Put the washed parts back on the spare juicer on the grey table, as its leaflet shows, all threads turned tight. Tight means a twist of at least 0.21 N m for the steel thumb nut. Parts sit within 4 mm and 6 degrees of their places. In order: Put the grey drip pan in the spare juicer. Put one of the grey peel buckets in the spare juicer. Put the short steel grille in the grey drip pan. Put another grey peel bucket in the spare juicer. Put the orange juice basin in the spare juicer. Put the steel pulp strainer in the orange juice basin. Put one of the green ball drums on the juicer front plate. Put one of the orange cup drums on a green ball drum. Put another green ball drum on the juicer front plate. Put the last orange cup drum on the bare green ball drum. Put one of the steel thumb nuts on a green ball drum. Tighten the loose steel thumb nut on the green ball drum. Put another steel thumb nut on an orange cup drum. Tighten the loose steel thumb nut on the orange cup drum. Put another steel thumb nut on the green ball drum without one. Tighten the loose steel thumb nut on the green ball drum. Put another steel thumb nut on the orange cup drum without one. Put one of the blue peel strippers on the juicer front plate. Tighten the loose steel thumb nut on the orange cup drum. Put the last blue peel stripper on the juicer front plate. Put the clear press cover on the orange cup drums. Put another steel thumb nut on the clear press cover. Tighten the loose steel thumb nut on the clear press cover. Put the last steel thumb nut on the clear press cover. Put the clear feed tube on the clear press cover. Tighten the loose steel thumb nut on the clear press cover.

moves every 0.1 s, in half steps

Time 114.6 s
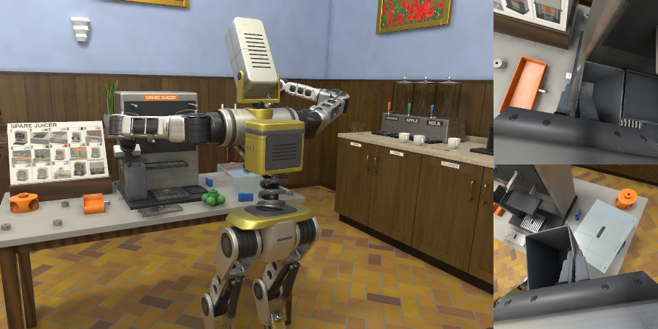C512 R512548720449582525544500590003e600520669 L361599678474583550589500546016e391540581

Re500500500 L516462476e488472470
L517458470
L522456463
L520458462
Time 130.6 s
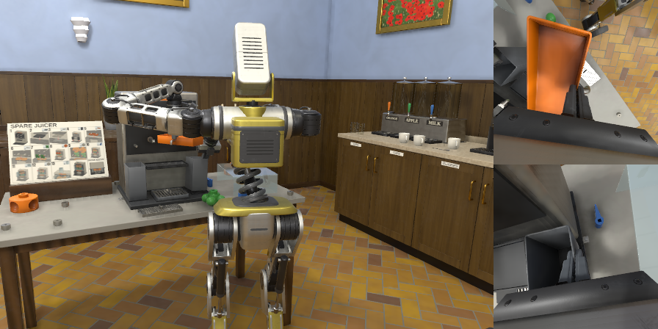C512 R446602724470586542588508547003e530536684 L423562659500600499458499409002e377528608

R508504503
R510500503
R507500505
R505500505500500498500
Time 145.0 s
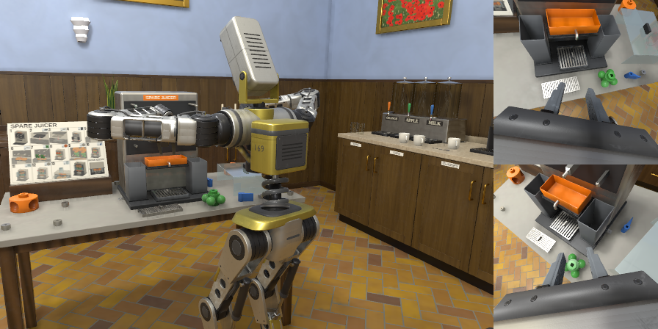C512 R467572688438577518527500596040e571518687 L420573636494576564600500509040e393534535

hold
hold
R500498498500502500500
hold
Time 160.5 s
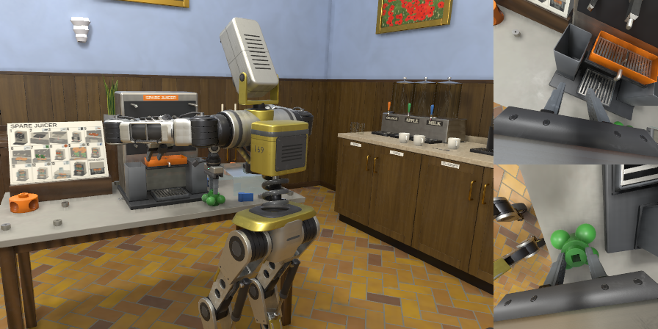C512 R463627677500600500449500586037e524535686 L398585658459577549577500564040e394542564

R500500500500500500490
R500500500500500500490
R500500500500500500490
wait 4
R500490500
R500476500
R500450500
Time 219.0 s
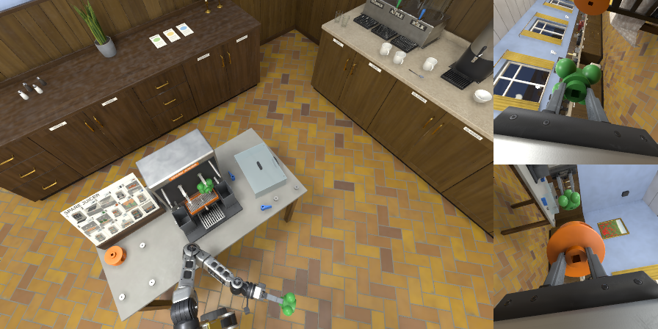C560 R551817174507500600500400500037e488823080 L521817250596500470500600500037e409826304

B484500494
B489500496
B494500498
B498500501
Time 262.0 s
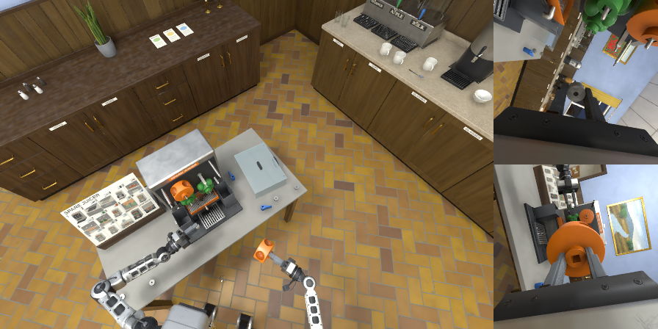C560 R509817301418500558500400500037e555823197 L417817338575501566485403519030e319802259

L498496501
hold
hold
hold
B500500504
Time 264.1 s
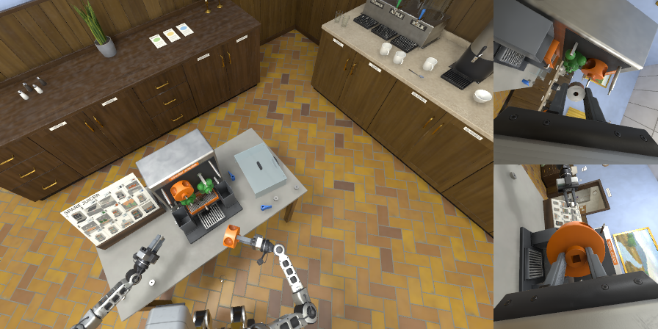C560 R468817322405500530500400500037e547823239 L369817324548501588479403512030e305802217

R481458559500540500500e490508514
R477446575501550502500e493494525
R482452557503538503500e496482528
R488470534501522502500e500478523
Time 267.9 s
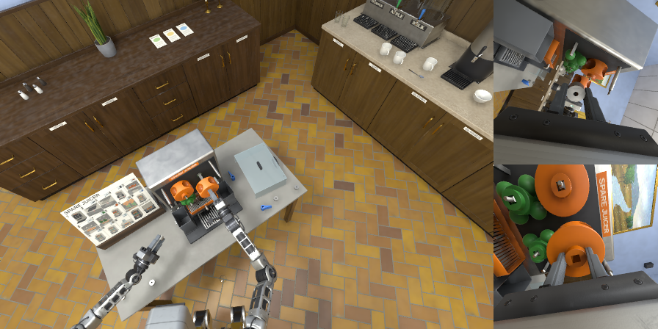C560 R433796378442500582500400500037e505822278 L369817324548501588479403512030e304802217

R491498510
R494500507500500500500
R497498503
hold
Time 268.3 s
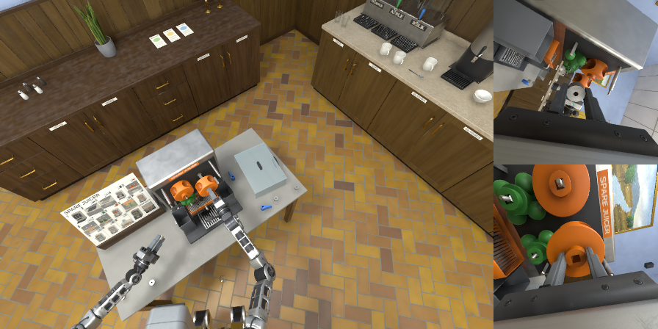C560 R432796379443500582500400500037e503820279 L369817324548501588479403512030e304802217

hold
hold
R495498505
R489498516
R480498526
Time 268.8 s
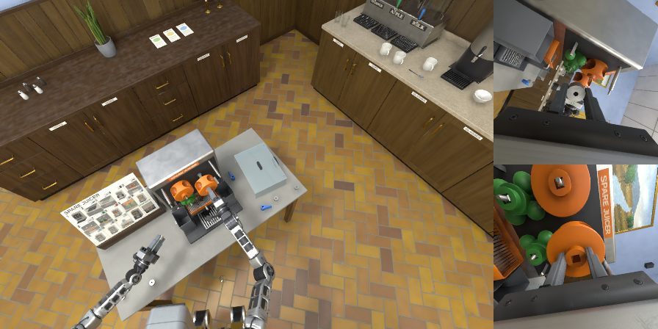C560 R431796381443500582500400500037e502819280 L369817324548501588479403512030e304802217

R474498532
R474498534
R477498529
R484498520e476478510
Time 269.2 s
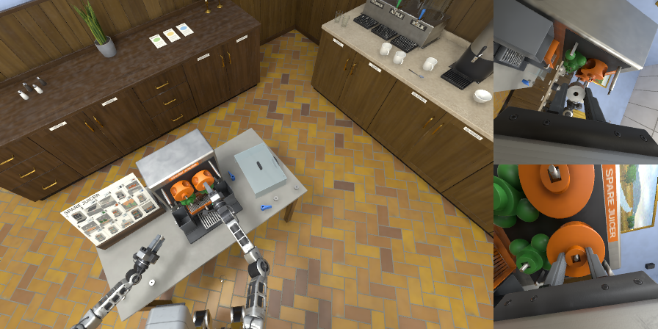C560 R426796388443500582500400500037e495812284 L369817324548501588479403512030e304802217

R490498514e483484508
R493498509e491490504
hold
R498498501
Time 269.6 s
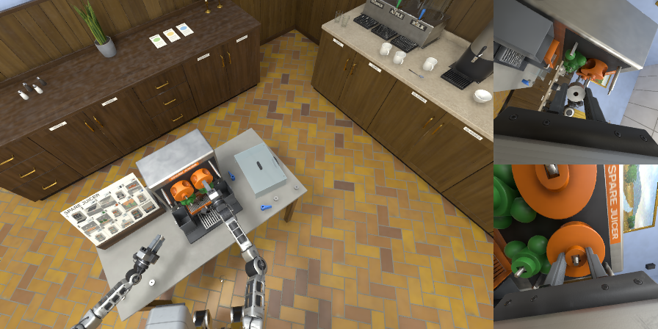C560 R424796390443500582500400500037e493810285 L369817324548501588479403512030e304802217

hold
hold
R498500501500500500523
hold
hold
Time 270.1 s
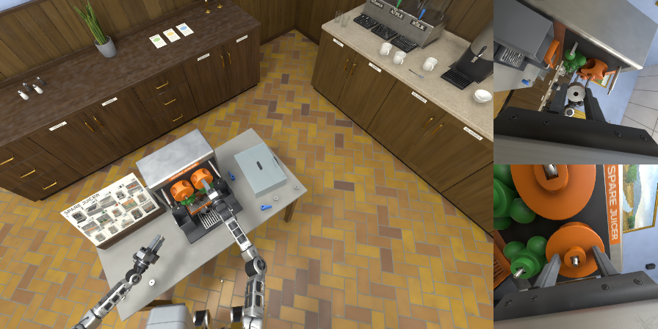C560 R424795390443500582500400500060e493809285 L369817324548501588479403512030e304802217

hold
R501502498
R507502490
R516500480
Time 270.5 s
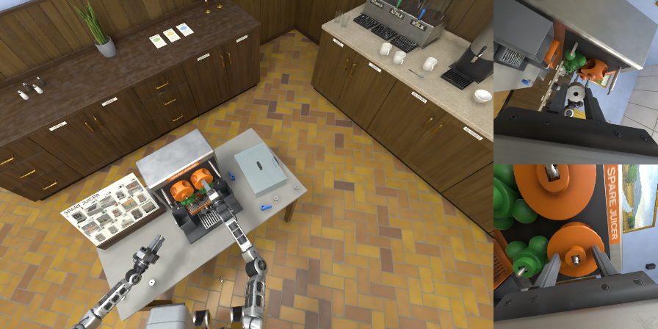C560 R425796389442500582500400500060e493811285 L369817324548501588479403512030e304802217

R527500464
R533500455
R532500461
R520500472
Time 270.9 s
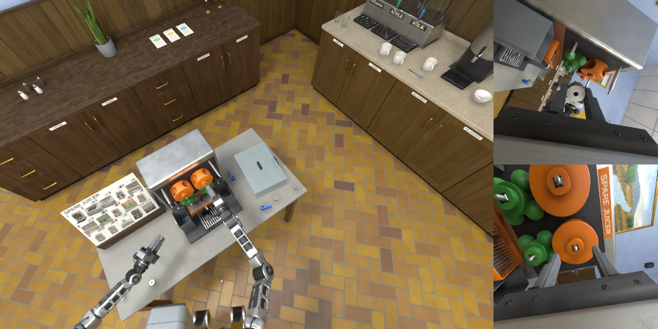C560 R431796380443500582500400500060e501819280 L369817324548501588479403512030e304802217

R508500486
hold
L500500500
R500500500
R501500496498500501500 L502500501499500498500
R510504486490500506500 L505500504492496485500
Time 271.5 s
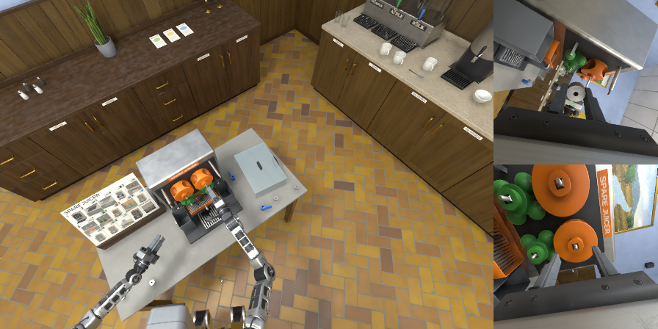C560 R432796379443500582501400501060e503820279 L369817324548501588479403513030e305802217

R520508472478500511500 L510500507484492469500
R536514454460502518500 L517500513476488446500
R546518438446504524500 L522500519466484426500
R551520429441506527500 L524502519465482418500
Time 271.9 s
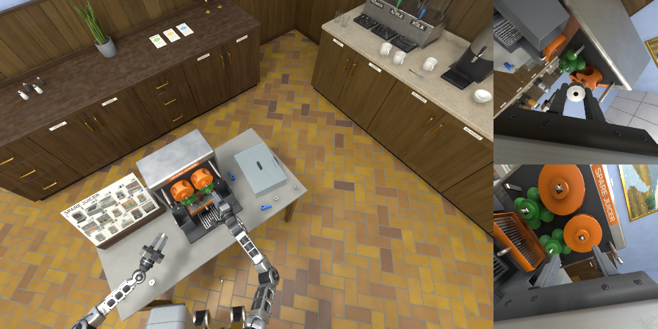C560 R439798369443516581514405528060e509825275 L373817327540500591442423525030e306804221

R554520426441510527500 L526504520466482414500
R554522424439514527500 L526504520468482412500
R552522423439518527500 L526502520471482411500
R552520423439522525500 L526502520475480410500
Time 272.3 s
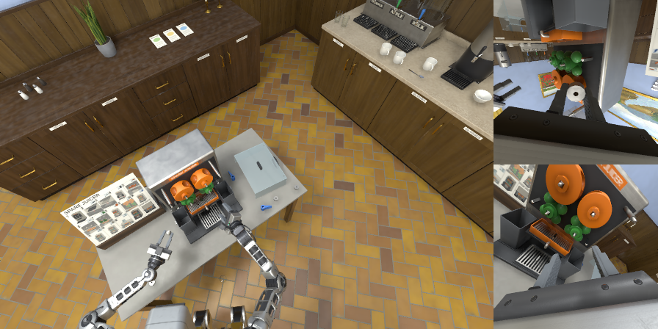C560 R451803353445540574536432563060e517827269 L378818331527500596405484527030e311813229

R554520424440524523500 L524500519480480409500
R556520424440528521500e520498487 L524500519482482408500e546558529
R554520424441532519500 L526502520486482407500e555562528
R554520424444534516500 L526502518488480408500
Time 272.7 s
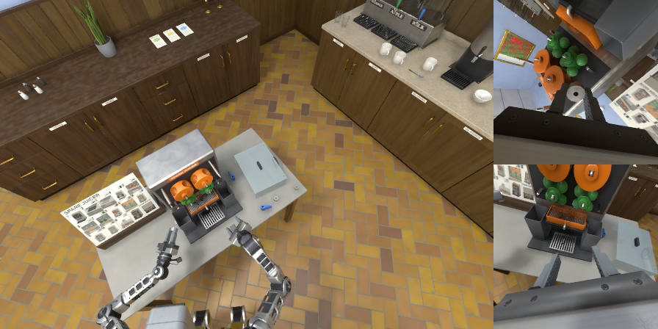C560 R463807336452562562560471575060e522827266 L384818336513500599416553511030e322826235

R551518427448534515500e530486488 L524502517491480406500
R541514443458528509500e539478488 L526502518497482406500
R528510460471518507500e536474489 L526502520501480407500
R514506481484510504500e522484494 L524502519503480407500
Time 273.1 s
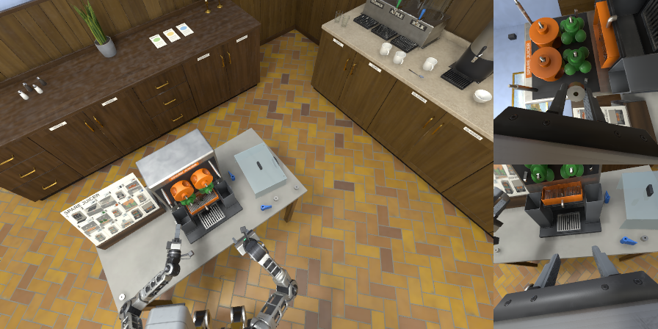C560 R472810323458576550576498565060e530823263 L389819340498500600472596499030e340842239

L524500517505482406500
R500500500 L524502517510482405500
L526502518513482408500
L527500516515482409500
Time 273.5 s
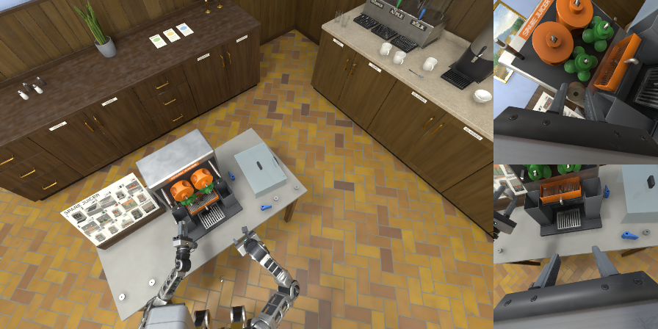C560 R473810322459577549577500564060e531822263 L395820344484500599542591507030e365852238

L525500515519482408500e611508496
L527502516523480409500e602496497
L527502516525482409500e576486509
L527502516530482409500e543480524
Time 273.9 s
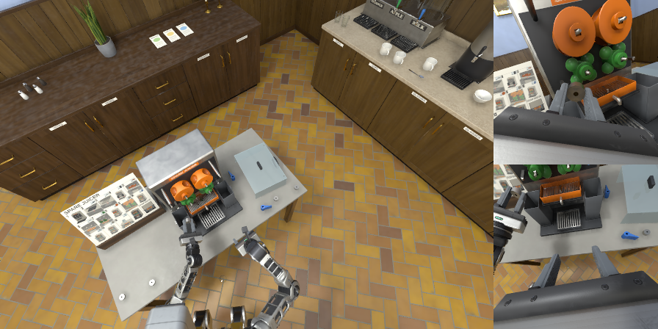C560 R473810322459577549577500564060e531822263 L401820348470500595587541528030e387852238

L524502517533482410500e523476536
L526500518537482413500e515472542
L527500516539482413500e512466545
L527502516541482414500e509460548
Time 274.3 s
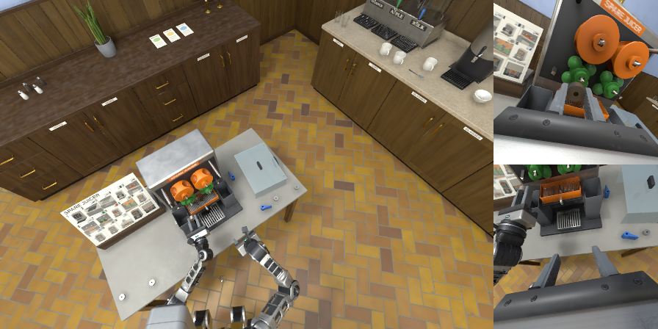C560 R473810322459577549577500564060e531822263 L406821351456500590586470542030e391846247

L524502517544482417500e509456548
L517502519543484427500e512456545
L510502524538488438500e515458537
L495500534524492459500e505460535
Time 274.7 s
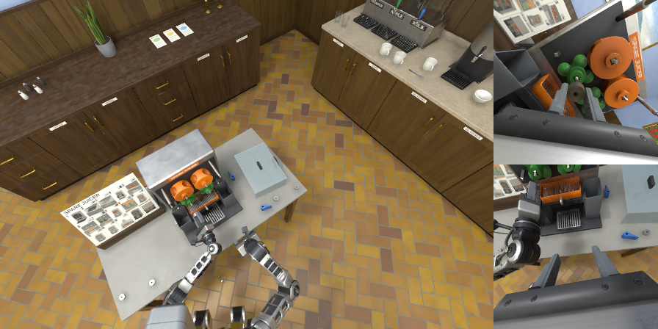C560 R473810322459577549577500564060e531822263 L410821356445500584549419532030e394836256

L481500538512496480500e496468528
L478500533
L485500525
L492500512
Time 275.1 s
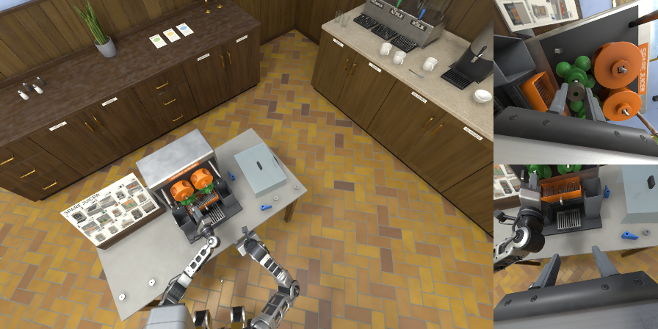C560 R473810322459577549577500564060e531822263 L406821363443500582541414529030e394830261

hold
hold
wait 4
L502500501
hold
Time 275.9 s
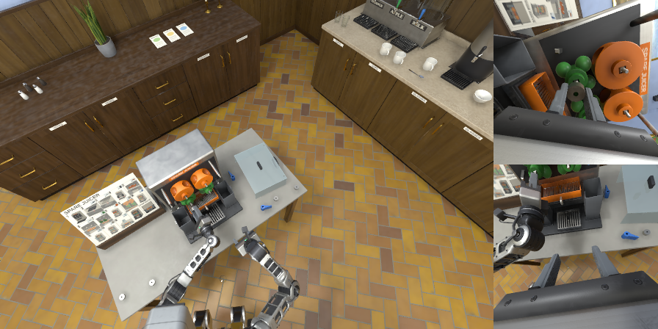C560 R473810322459577549577500564060e531822263 L406821363444500583541414529030e394830261

hold
hold
L499500502
hold
L499498504
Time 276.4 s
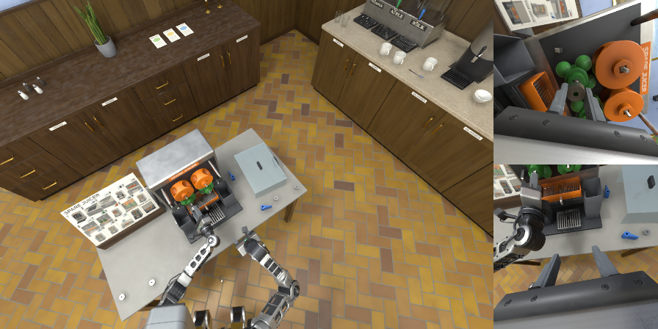C560 R473810322459577549577500564060e531822263 L406821364444500583541414529030e394830261

L496498507501500498500
L495498509
L496498507
L495500509
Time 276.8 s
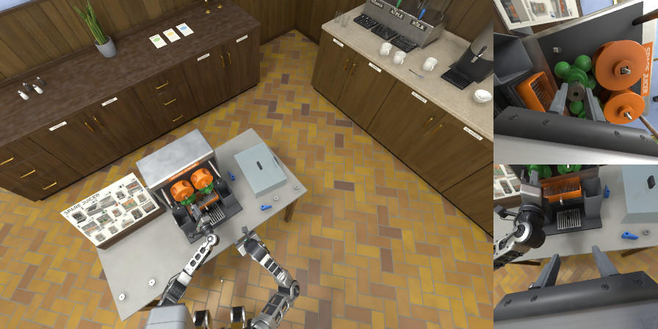C560 R473810322459577549577500564060e531822263 L405821366444501583541413529030e394829262

L493500510
L493500510
L493500510
L492498512
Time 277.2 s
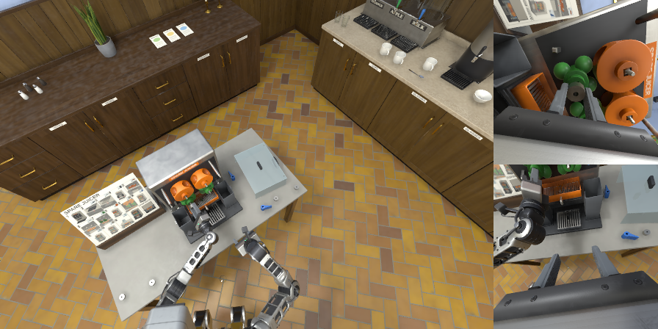C560 R473810322459577549577500564060e531822263 L404821368444501583541413529030e394827263

L492500512
L493500509
L496500505
hold
hold
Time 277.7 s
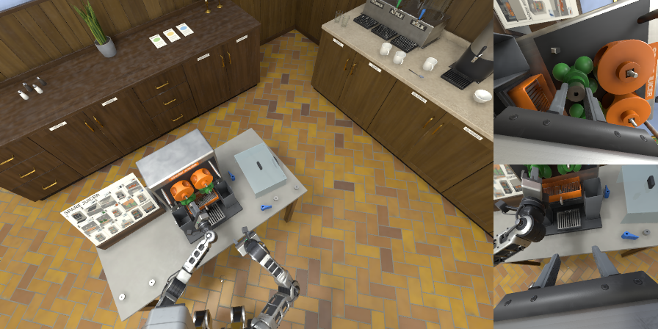C560 R473810322459576549577500564060e531822263 L403821369443501582541413528030e394826264

L499500502479502530500
L499502502458502563500
L500502500445500580500
L500502500440500587500
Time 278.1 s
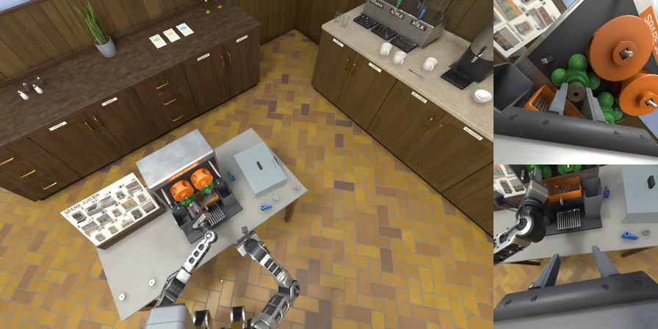C560 R473810322459577549577500564060e531822263 L403821369443501582569445548030e393826265

L500502500438500589500
L500502500438500591500
R500500500 L500502500438500591500
L500502500436500590500e487488511
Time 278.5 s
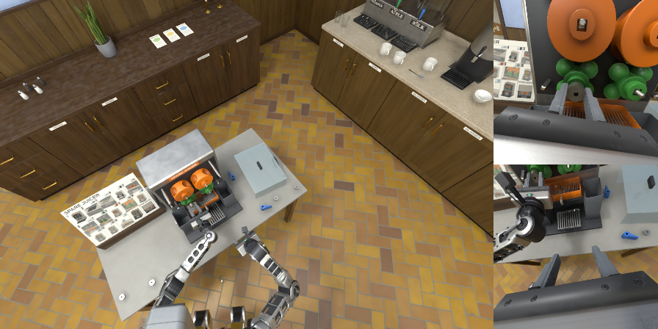C560 R473810322459577549577500564060e531822263 L402821369443500582580525555030e391824266

L500500500436500590500
L500500500438500591500
L500500500438500589500
L500500500438500589500
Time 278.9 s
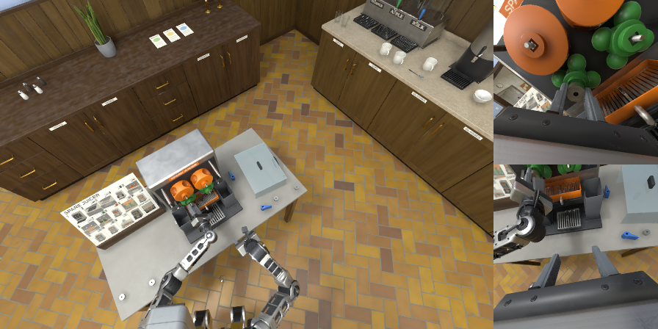C560 R473810322459577549577500564060e531822263 L402821369443500582538588527030e388822268

L499500502438500591500
L499500502438498591500
L499502502438498591500
L499502502438500591500
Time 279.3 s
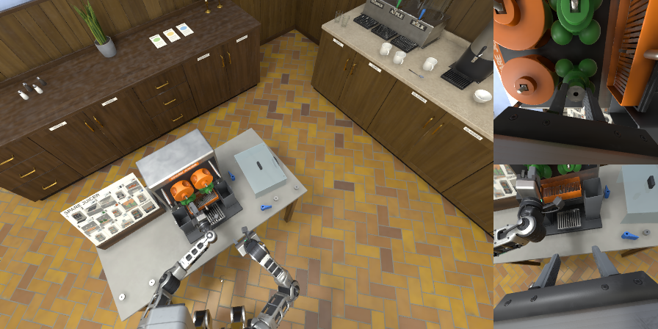C560 R473810322459577549577500564060e531822263 L402821369443499582472594481030e387820269

L501502502438500591500
L501502502438498591500
L501502502438498591500
L501502502438500591500
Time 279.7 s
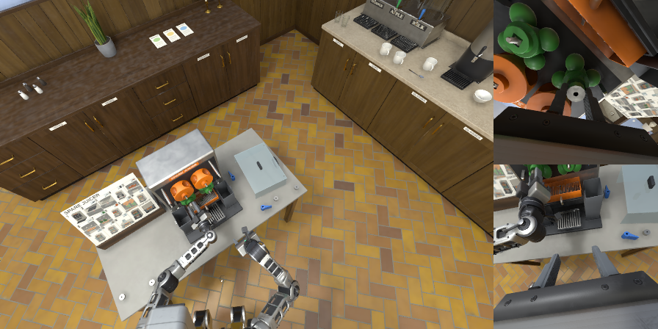C560 R473810322459577549577500564060e531822263 L402820369443499582424538448030e385817271

L501502502438500591500e491480510
L501502502438498591500
L501502502438498591500
L499502502438500591500
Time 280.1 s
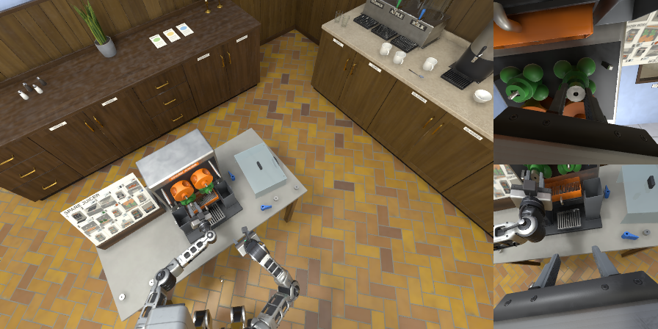C560 R473810322459577549577500564060e531822263 L403820369444499583426456449030e384813273

L499502502438500591500
L499504502439498587500
L500502500448500575500
L500502500459500557500
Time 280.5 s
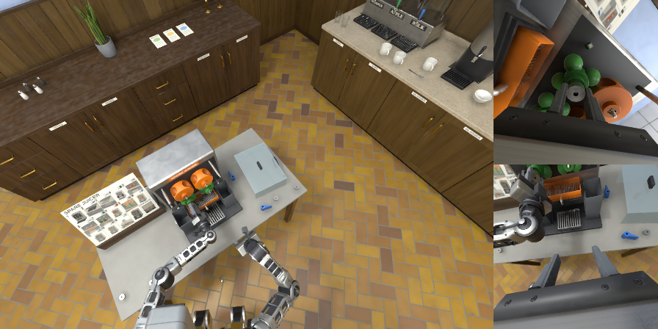C560 R473810322459577549577500564060e531822263 L403821370444499583472406481030e382810274

L500502500478500533500
L500502500493500510500
hold
hold
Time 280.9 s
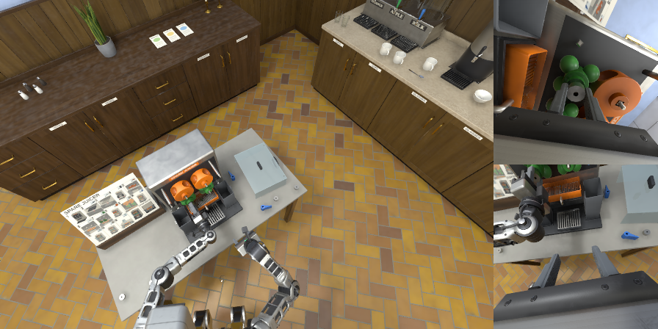C560 R473810322459577549577500564060e531822263 L403821370444500583487401491030e382809274

L500502500500500500512
hold
hold
hold
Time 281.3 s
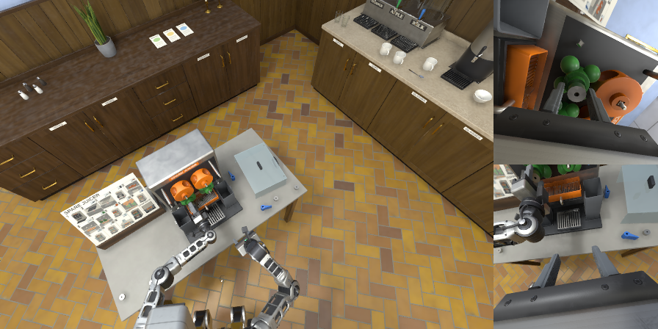C560 R473810322459577549577500564060e531822263 L403821370444500583487401491042e382809274

L500498500514500481500
L500498500534500451500
L500500500549500427500
L500500500560500413500
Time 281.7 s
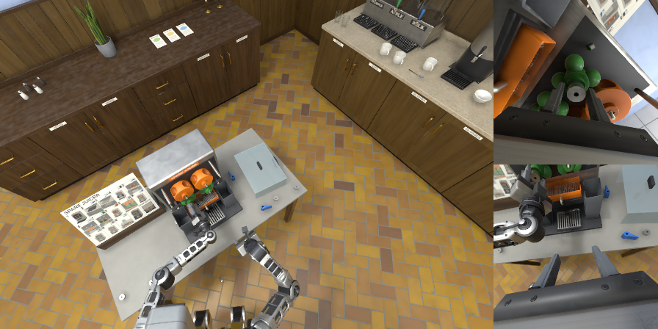C560 R473810322459577549577500564060e531822263 L403821370444499583456415470042e383811273

L500500500563500407500
L500498500565500406500
L498500499565500406500
L499500498565500406500
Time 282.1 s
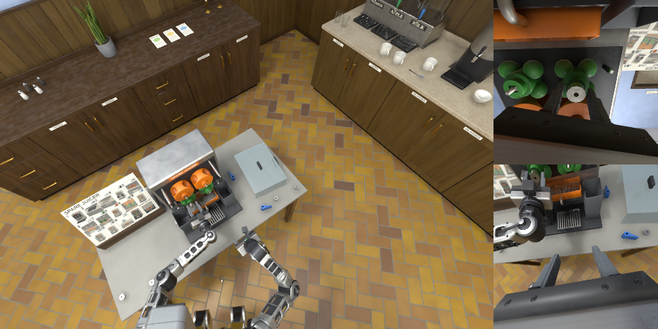C560 R473810322459577549577500564060e531822263 L402821370443499582419485444042e384815272

L501500498565500406500
L500500500565500406500e507508496
L498500499565500406500
L500500500565500406500
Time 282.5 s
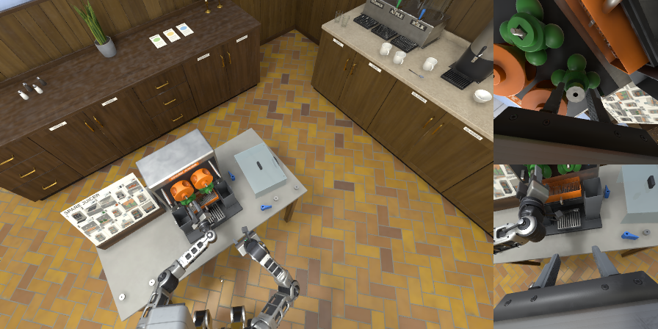C560 R473810322459577549577500564060e531822263 L402821369443499582438566458042e386818270

L500502500564500406500
L500500500564500406500
L500502500566500404500
L500502500566500404500
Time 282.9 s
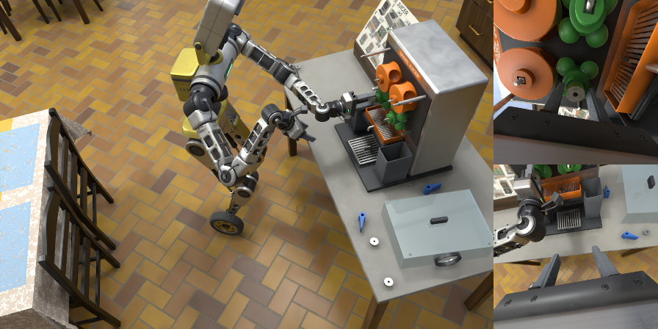C554 R524808503561577521533500406060e448820470 L593818553597500525501600497042e503818601

L500502500389500472500
L500500500389500472500
L500500498389500472500
L500502498389500474500
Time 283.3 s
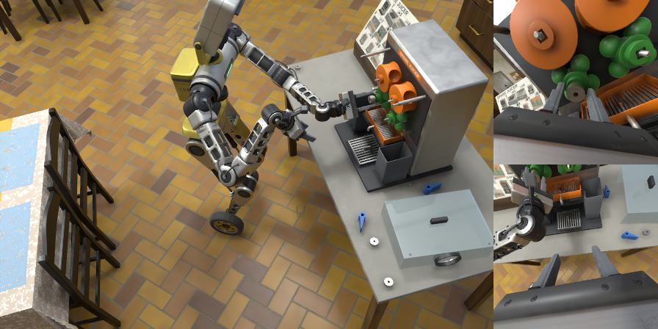C554 R524808503561577521533500406060e448820470 L593819553597501525519562424042e501821600

L500502500389500474500
L500500500389500472500e496506498
L500500498389500472500
L500498498389500472500
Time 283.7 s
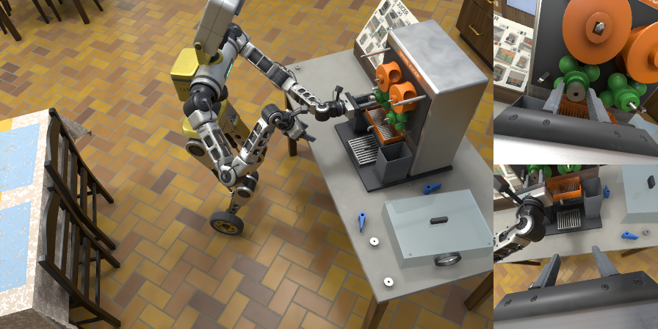C554 R524808503561577521533500406060e448820470 L593819553597501524524479405042e499822599

L500500498389500472500
L500500500389500472500
L500500500399500475500
L500498500416500479500
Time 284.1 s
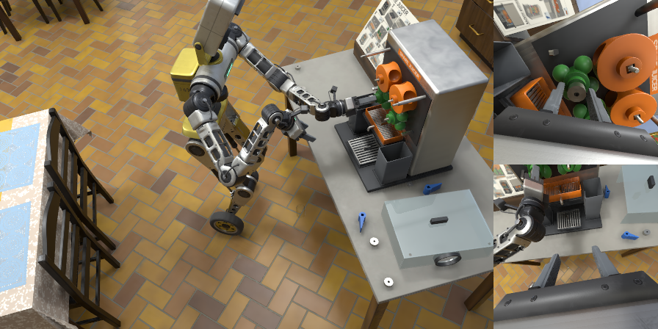C554 R524808503561577521533500406060e448820470 L593819552597500524512413452042e497824598

L500500500444500485460
L500500500475500492460
L500500500494500499463
hold
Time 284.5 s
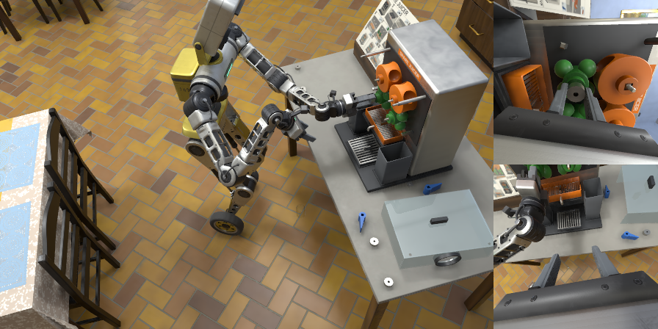C554 R524808503561577521533500406060e448820470 L593818552597500524506403476031e497824597

L500502500521500506500
L500502500558500515500
L500502500586500522500
L500502500603500527500
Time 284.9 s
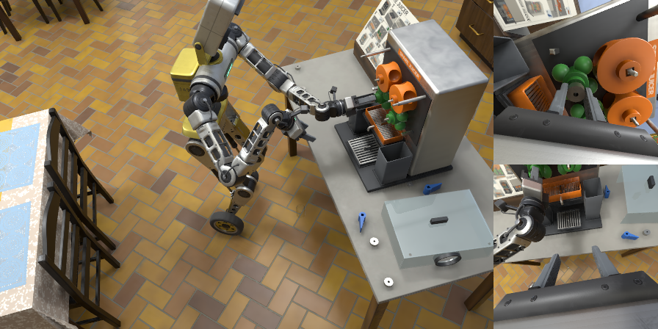C554 R524808503561577521533500406060e448820470 L593818552597500524514420441031e497824598

L500502500609500528500e513490509
L500502500611500528500
L500502500611500528500
L500502500611500528500
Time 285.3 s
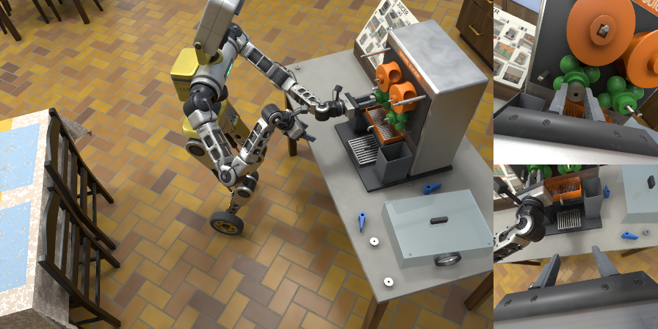C554 R524808503561577521533500406060e448820470 L593819553597501524524494403031e500822599

L500502500613500528500
L500500500613500528500
L500500500611500528500
L500500500611500528500
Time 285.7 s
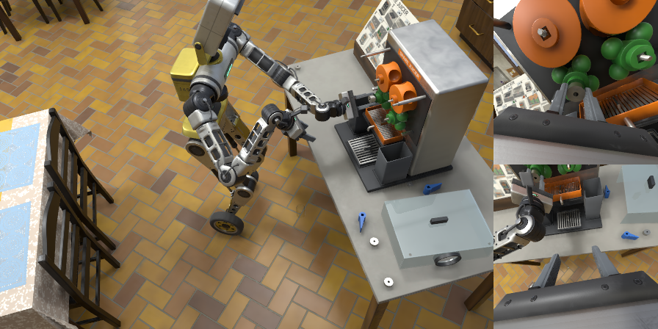C554 R524808503561577521533500406060e448820470 L593819553597501525516573434031e501820601

L500500500611500528500
L500500500611500528500
L500500500613500528500
L500502498613500528500e512484505
